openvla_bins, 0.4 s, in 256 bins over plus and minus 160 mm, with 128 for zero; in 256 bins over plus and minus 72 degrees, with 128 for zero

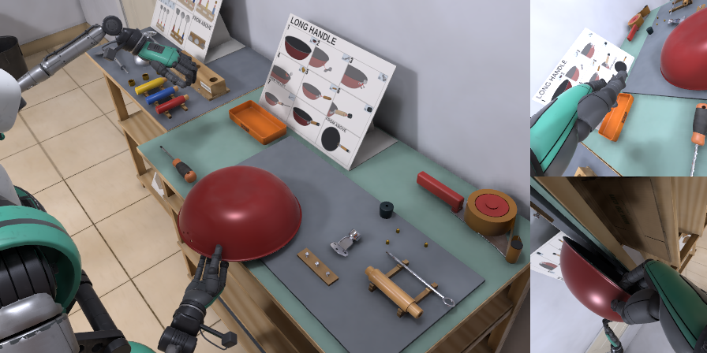R -103 167 1149, 17 -98 13, 25 17 95, 0, tips 14 44 123, 21 56 124, 0 56 125, -13 59 121, -28 69 109. L -241 -237 1375, 23 72 65, -96 7 26, 0, tips 65 -95 80, 23 -80 105, 5 -84 111, -13 -79 106, -32 -68 91. Base. Camera 952, -8 -73 -68

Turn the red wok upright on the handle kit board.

149 77 97 114 121 123 0 128 127 129 128 127 128 128 127 128 128 128 128 128 127 128 128 128 128 128 128 128 0 128 128 128 128 128 128 128 128 128 128 128 128 128 128 128 128 128 128
